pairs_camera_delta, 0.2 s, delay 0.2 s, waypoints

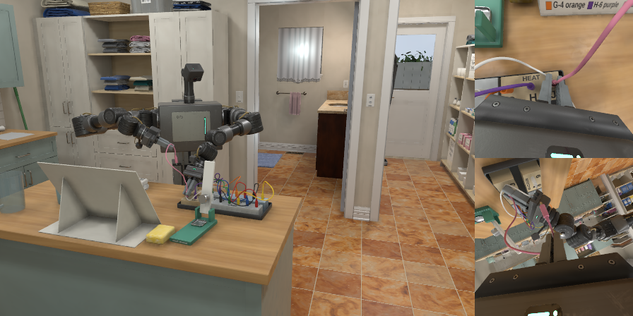R -300 -51 1706, 88 45 13, 11 -46 88, 3. L -222 153 1671, -40 86 -31, -78 -14 61, 10. Base. Camera 631, 0 -97 -25

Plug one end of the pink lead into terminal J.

R: position x=+0 y=+1 z=-1 rotation rx=+0.0 ry=+0.1 rz=-0.1 grip=+1 | L: position x=+1 y=+3 z=+1 rotation rx=+1.3 ry=+0.3 rz=-0.2 grip=-10 | base forward=+0 left=+0 turn_left=+0.0
